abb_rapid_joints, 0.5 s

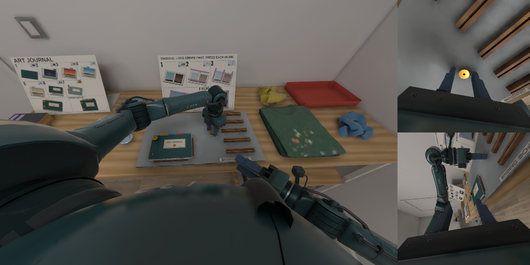R joints 29 59 -72 134 -4 -6 128, 326 -20 156, 39 91 -18, 12 -24 -96, 55. L joints 61 23 -70 72 -117 89 16, 531 130 27, -1 0 -100, -50 -87 0, 38. Torso joints 392. Base. Head 22 50. Camera 101 29 536, 60 24 -77, 38 -93 0
T_ROB_R: MoveAbsJ [29.2,59.5,-72.2,133.8,-4.1,-6.4,127.5], vmax, fine, tool0;
T_ROB_R: g_MoveTo 54.6;
T_ROB_L: MoveAbsJ [61.1,22.6,-70.5,72.4,-117.2,89.2,15.7], vmax, fine, tool0;
T_ROB_L: g_MoveTo 38.0;
Set_torso [392.1];
Set_base [0.0,0.0,0.0];
Set_head [22.0,50.0];

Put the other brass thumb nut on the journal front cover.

T_ROB_L: MoveAbsJ [60.7,22.6,-70.7,72.1,-117.4,88.6,15.5], vmax, fine, tool0;
T_ROB_L: g_MoveTo 0.0;
Set_head [22.0,49.9];
